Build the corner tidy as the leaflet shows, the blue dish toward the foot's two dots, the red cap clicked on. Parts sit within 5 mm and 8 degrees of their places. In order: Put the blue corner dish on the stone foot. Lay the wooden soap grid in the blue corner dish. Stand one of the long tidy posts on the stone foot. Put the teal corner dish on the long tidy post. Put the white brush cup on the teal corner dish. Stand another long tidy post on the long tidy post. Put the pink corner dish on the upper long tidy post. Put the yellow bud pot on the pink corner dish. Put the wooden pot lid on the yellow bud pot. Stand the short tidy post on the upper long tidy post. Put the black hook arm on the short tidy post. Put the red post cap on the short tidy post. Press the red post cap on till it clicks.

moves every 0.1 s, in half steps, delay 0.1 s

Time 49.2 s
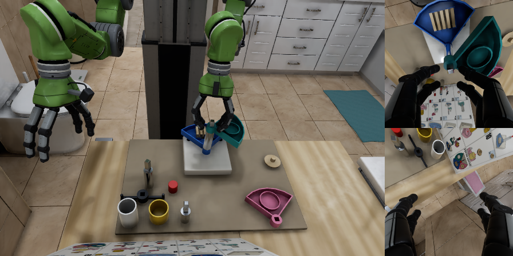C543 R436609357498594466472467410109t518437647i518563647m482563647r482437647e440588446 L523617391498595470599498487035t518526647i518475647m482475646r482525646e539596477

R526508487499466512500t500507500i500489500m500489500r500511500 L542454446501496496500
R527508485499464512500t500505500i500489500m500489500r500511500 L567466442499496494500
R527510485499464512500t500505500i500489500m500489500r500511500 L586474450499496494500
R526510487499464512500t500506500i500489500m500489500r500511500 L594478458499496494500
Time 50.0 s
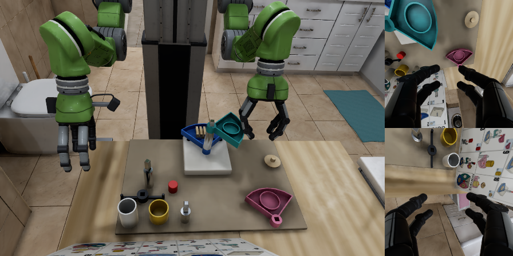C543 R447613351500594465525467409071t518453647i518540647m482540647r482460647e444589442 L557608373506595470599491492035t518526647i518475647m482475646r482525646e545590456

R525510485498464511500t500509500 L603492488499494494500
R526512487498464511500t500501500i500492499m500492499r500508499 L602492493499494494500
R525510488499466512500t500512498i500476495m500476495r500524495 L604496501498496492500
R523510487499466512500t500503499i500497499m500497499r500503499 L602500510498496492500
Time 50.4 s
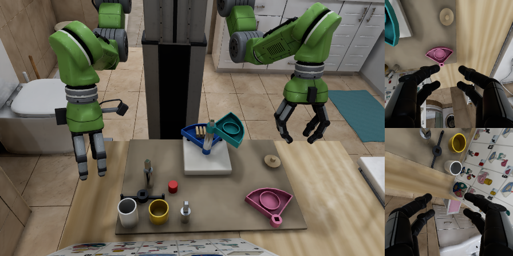C543 R453616346501594465554470421048t518463646i518527645m482527645r482473645e445589439 L583607371512595470599486496035t518526647i518475647m482475646r482525646e552589452

R523512487498464511500t500502500i500506501m500506501r500494501 L589504522497496493500
R525514488498464511500 L571508532499496494500
R522512489498464513500i500508501m500508501r500492501 L544508535
R522512489498464513500 L521508529499498497500
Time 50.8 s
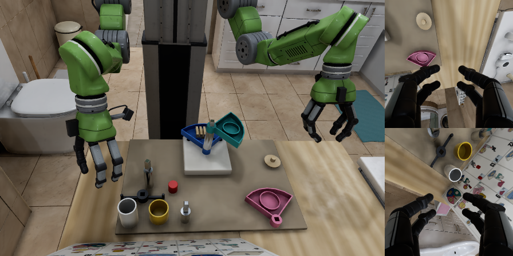C543 R458619343502593464576475440059t518462647i518537647m482537647r482463647e447589437 L596608377515594470599484498035t518526647i518475647m482475646r482525646e557590454

R522514486498464511500 L505504518
R521516488498466511500 L500500507
R521516488496466512500 L499498502
R522518489496464512500
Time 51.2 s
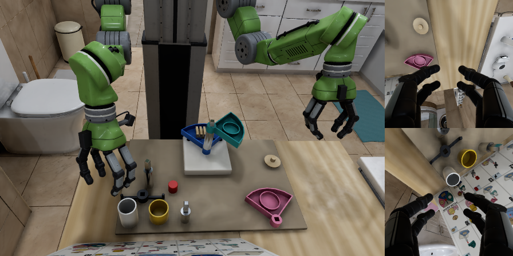C543 R463623340503593464591482462060t518462647i518538647m482538647r482462647e449589435 L597609378515594470599483499035t518526647i518475647m482475646r482525646e556591455

R522516489498464511500
R520518489498464511500
R518520491496466512500
R516522491496466512500
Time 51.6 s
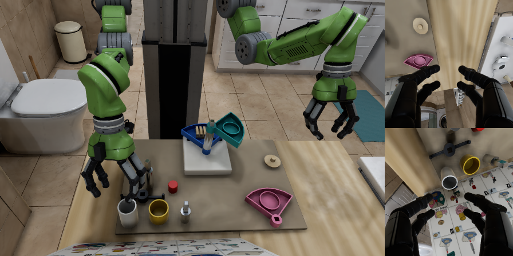C543 R467627338505593463598489485060t518462647i518538647m482538647r482462647e451589434 L597609378515594470599483499035t518526647i518475647m482475646r482525646e556591455

R515524493496464512500
R513524495496466512500
R507520497498472511500
R503516499498480506500
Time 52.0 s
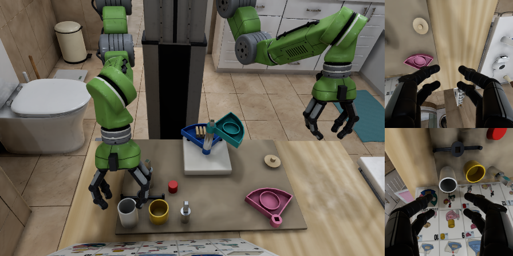C543 R470633336505593463599499511060t518462647i518538647m482538647r482462647e451590433 L597609378515594470599483499035t518526647i518475647m482475646r482525646e556591455

R500510500498488503500
R499506502499492502500
R498502503
hold
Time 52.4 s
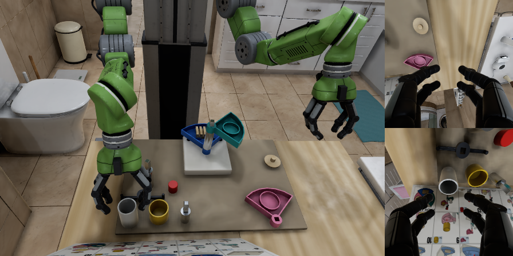C543 R470634336506593463599500516060t518462647i518538647m482538647r482462647e451590433 L597609378515594470599483499035t518526647i518475647m482475646r482525646e556591455

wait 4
R496500502 L496496502
hold
hold
R499498502
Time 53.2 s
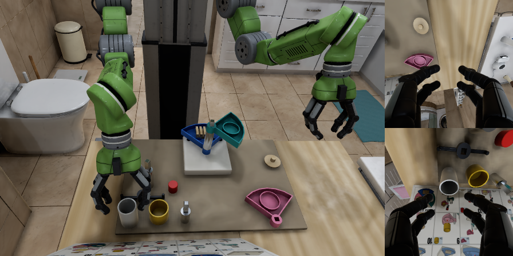C543 R470634336506593463599500516060t518462647i518538647m482538647r482462647e451590434 L596609378515594470599483499035t518526647i518475647m482475646r482525646e556591455

hold
R499500502
R502514501
R502530501499500502500
R500540500 L499498502
R499538502
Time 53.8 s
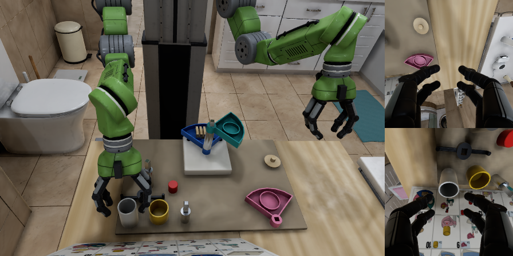C543 R471639335506593463599500516060t518462647i518538647m482538647r482462647e451591434 L596609378515594470599483499035t518526647i518475647m482475646r482525646e556591455

R499530502
R499518502
hold
hold
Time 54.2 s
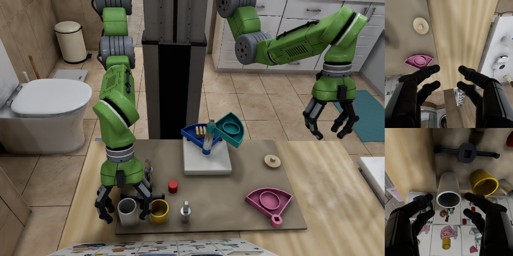C543 R470645335505593463599501516060t518462647i518538647m482538647r482462647e451592434 L596609378515594470599483499035t518526647i518475647m482475646r482525646e556591455

hold
Rt500506500i500494500m500494500r500506500
Rt500511500i500489500m500489500r500511500
Rt500512500i500488500m500488500r500512500
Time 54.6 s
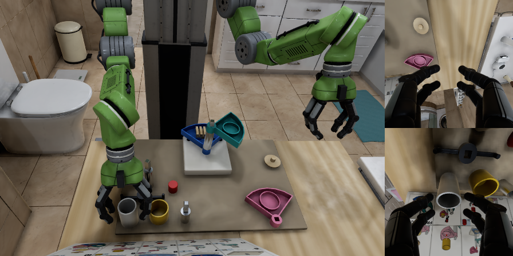C543 R471645335505593463599501516051t518467647i518534647m482534647r482466647e451592434 L596609378515594470599483499035t518526647i518475647m482475646r482525646e556591455

Rt500512500i500488500m500488500r500512500
Rt500504499i500495499m500495499r500505499
R498500503t500508497i500487496m500490497r500510497
Rt500513495i500479493m500485494r500515494
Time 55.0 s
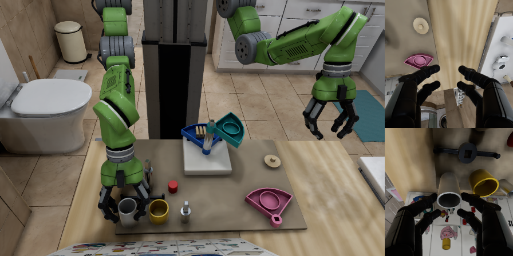C543 R470645335505593463599501516041t518472647i518529647m482523646r482477646e451592434 L596609378515594470599483499035t518526647i518475647m482475646r482525646e556591455

Rt500514495i500479493
R499488502t500517495i500477493m500488496r500512496
R499470502
R499448502m500497500r500503500
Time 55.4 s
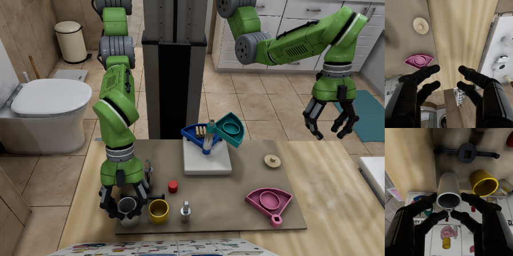C543 R470641335505593463599501516040t518473646i518529646m482508641r482492641e451592434 L596609378515594470599483499035t518526647i518475647m482475646r482525646e556591455

R498428503
R511416512500496500500
R531414529502488501500
R550422544503482502500
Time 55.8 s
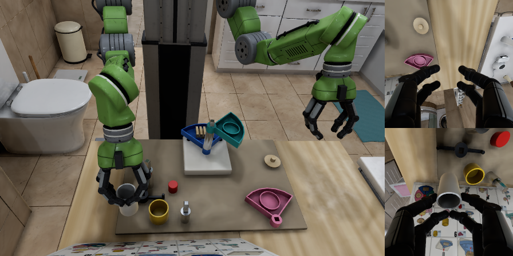C543 R475624339507593463598501521040t518473646i518529646m482508641r482492641e452589434 L596609378515594470599483499035t518526647i518475647m482475646r482525646e556591455

R563430553503480502500
R568440559503482502500e525494510
R572446562503482502500e528496509
R573452563503480502500
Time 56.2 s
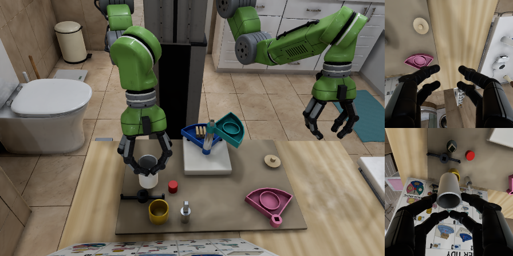C543 R490611352510593465594503535040t518473646i518529646m482508641r482492641e457588437 L597609378515594470599483499035t518526647i518475647m482475646r482525646e556591455

R575454564503480502500
R578458566503480502500
R578460566503480502500
R579464569502480501500
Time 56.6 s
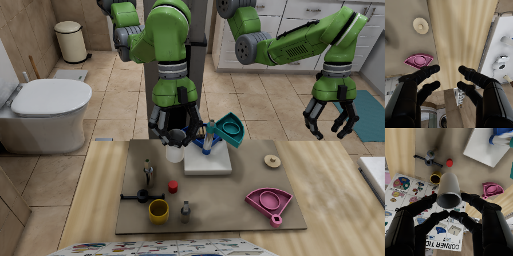C543 R506602365513594468588504548040t518473646i518529646m482508641r482492641e464585441 L597609378515594470599483499035t518526647i518475647m482475646r482525646e556591455

R579468569502482501500
R579472569502482501500
R580476570502480501500
R580484570502480501500
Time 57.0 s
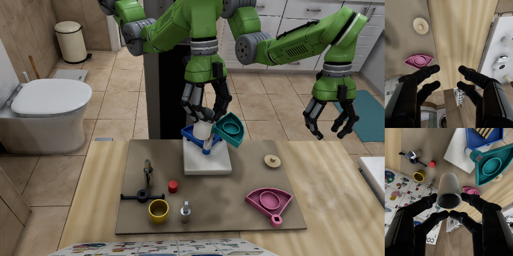C543 R524597380516594470580505559040t518473646i518529646m482508641r482492641e470582446 L597609378515594470599483499035t518526647i518475647m482475646r482525646e556591455

R580492570503480499500
R576508567502482501500
R569526562500482500500e525516520 Le501498498
R552536548500484500500
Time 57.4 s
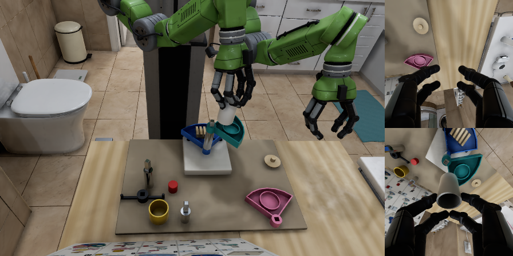C543 R539600392519594472573506568040t518473646i518529646m482508641r482492641e477582450 L597609378515594469599483499035t518526647i518475647m482475646r482525646e556591455

R528536526501490498500
R509530511501494498500
R499522504
R498512503498496499500
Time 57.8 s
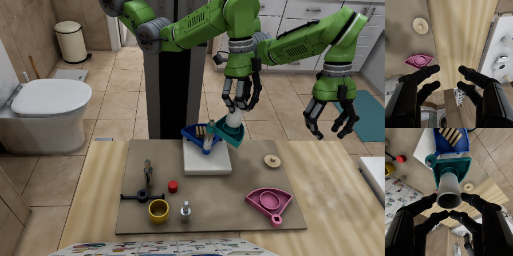C543 R543606396520594474569505572040t518473646i518529646m482508641r482492641e477586452 L597609378515594470599483499035t518526647i518475647m482475646r482525646e556591455

hold
hold
hold
R498508503501498498500e492494504 Le497492505
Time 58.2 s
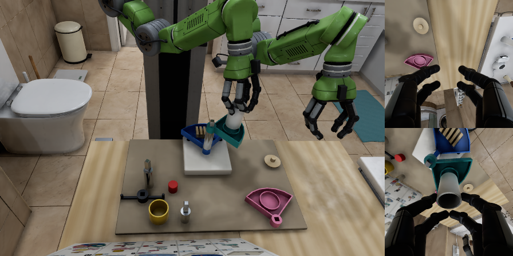C543 R543607396521594474568506573040t518473646i518529646m482508641r482492641e477586453 L597609378515594469599484499035t518526647i518475647m482475646r482525646e556591455

R498516506501496498500e490498508
R495516507500496500500e494504505
R495512504e498508503
R499506502e499504502
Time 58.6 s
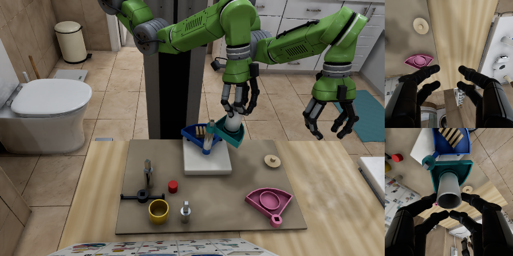C543 R543610396521594474566505575040t518473646i518529646m482508641r482492641e475587454 L596609378515594470599483499035t518526647i518475647m482475646r482525646e556590456

R499508502e500506500 Le501498498
R496510502
R496510502
R496508502
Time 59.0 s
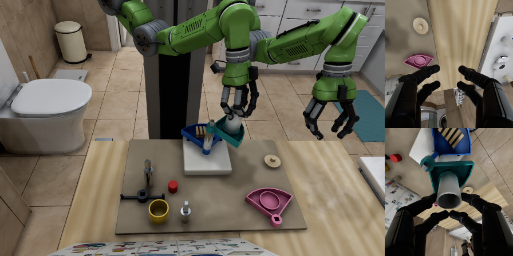C543 R543613396521594474566505575040t518473646i518529646m482508641r482492641e474588454 L597609378515594470599484499035t518526647i518475647m482475646r482525646e556590456

R496506502
hold
R499500502
hold
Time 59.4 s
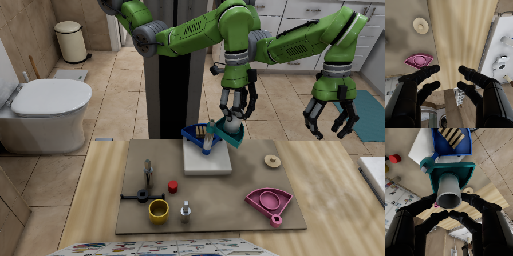C543 R543614396521594474566505575040t518473646i518529646m482508641r482492641e474589454 L597609378515594470599483499035t518526647i518475647m482475646r482525646e556590456

hold
Rt500512497i500482496
Rt500504499i500494499
Rt500499500i500501500m500501500r500499500
Rt500499500i500501500m500502500r500498500
Rt500498500i500501500m500503500r500497500
Rt500498500i500502500
Rt500494500i500505500m500509502r500491502
Rt500490500i500510500m500522504r500478504
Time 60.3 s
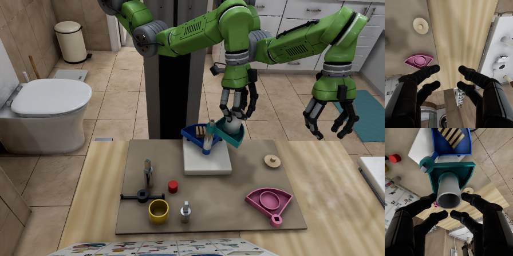C543 R543614396521594474566505575047t518469647i518532647m482511641r482489641e474588454 L597609378515594470599484499035t518526647i518475647m482475646r482525646e556590456

Rt500492500i500508500m500523505r500477505
Rt500497500i500504500m500519503r500481503
Ri500499500
Rm500505501r500495501
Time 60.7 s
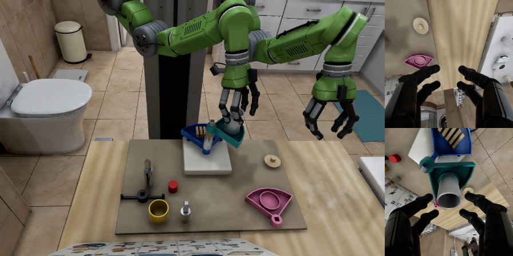C543 R543614396521594474566505575061t518462647i518539647m482533646r482467646e474588454 L597609378515594470599483499035t518526647i518475647m482475646r482525646e556590456

Rt500501500
hold
hold
R496480502
R496462502
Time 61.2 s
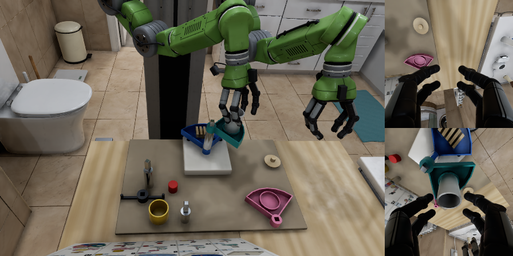C543 R543611396522594474566505575059t518463647i518538647m482537647r482463647e474588454 L597609378515594470599484499035t518526647i518475647m482475646r482525646e556590456

R499458502
R499466502
R499478502
hold
